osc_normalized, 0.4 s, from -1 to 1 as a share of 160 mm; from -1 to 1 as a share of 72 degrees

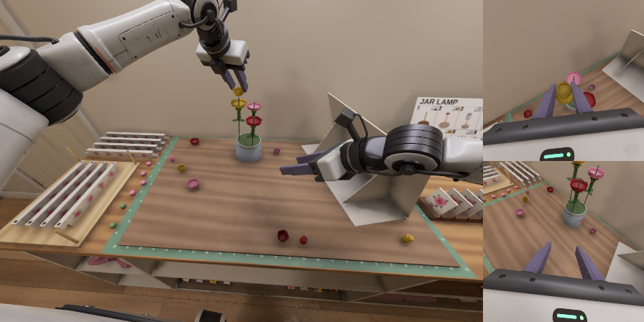R 510 -90 176, 50 50 -71, 70 -71 0, 63. L 720 108 322, 62 -19 -76, -29 -96 0, 38. Base. Camera 151 12 520, 71 11 -69, 15 -99 0

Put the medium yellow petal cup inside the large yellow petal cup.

[0.000, 0.000, 0.000, 0.000, 0.000, 0.000, 0.01, 0.000, 0.000, -0.032, 0.000, 0.000, 0.000, 0.51, 0.000, 0.000, 0.000]
